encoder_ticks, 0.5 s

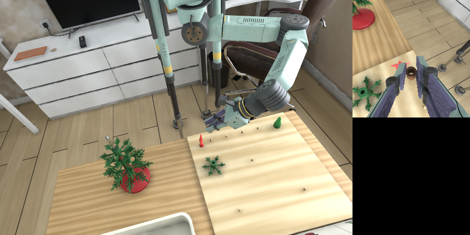R joints -65 88 90 112 49 79 77, 597 -78 109, -35 -61 -71, -87 50 0, 17. Torso joints 616. Camera 1044 -230 718, -66 5 -75, 25 96 -15
1311,3044,3074,3317,2601,2943,2928,17,616

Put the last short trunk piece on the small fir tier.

1404,3102,2992,3297,2544,2932,2831,0,616
